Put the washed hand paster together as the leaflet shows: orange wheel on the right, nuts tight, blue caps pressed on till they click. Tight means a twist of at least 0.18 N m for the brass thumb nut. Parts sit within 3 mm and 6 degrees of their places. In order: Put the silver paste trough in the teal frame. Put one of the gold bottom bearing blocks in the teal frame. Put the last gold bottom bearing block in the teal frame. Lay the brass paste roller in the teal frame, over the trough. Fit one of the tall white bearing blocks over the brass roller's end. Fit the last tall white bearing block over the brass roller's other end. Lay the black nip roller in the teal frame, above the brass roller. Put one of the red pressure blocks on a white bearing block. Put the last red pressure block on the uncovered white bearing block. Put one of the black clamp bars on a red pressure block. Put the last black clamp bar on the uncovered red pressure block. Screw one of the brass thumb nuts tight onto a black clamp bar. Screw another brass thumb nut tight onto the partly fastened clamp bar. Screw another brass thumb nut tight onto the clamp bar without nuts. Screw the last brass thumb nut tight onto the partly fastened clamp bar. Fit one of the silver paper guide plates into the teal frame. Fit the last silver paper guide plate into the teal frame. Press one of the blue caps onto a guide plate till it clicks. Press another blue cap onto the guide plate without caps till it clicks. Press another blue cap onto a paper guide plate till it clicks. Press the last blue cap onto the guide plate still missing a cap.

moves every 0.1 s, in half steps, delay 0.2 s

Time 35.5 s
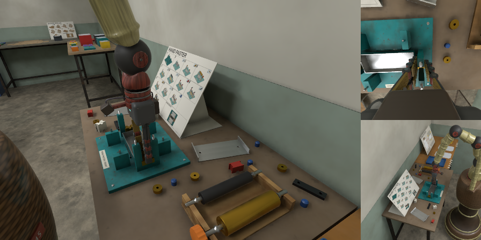C529 R474591371499600499544500410020e440425348

hold
R499496498
hold
hold
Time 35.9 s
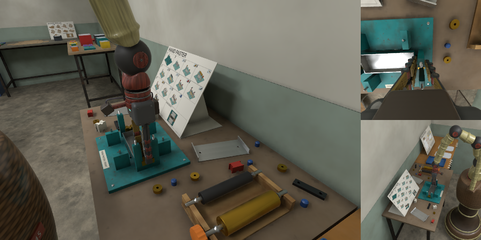C529 R474591372499600499544499410027e440425349

hold
hold
R498484500
R498470500
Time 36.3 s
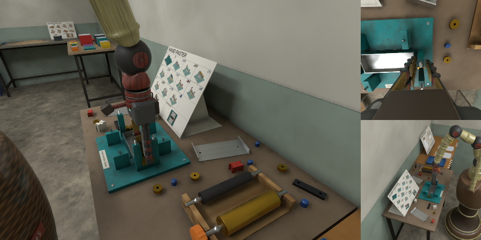C529 R474591371499600499544499410028e440425348

R497448497
R497430497
R499418498
R503418495500500500528
